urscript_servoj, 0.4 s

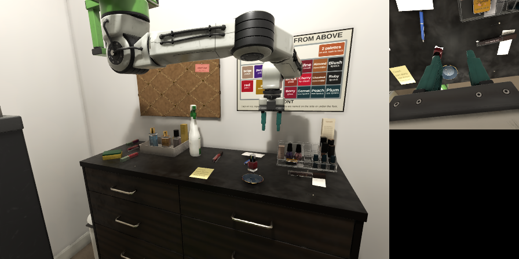R joints 93 92 -102 84 -87 78 -11, 672 -397 180, 0 0 -100, 3 -100 0, 45. Torso joints 566. Base. Camera -176 -464 361, 88 43 -22, 43 -90 -5
servoj([1.6151, 1.6024, -1.7859, 1.4673, -1.5189, 1.3614, -0.1858])
rq_move(132)
set_torso([0.566])
set_base([0.000, 0.000, 0.0000])

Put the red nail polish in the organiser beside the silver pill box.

servoj([1.7240, 1.5971, -1.8354, 1.7516, -1.5918, 1.3082, -0.0505])
rq_move(140)
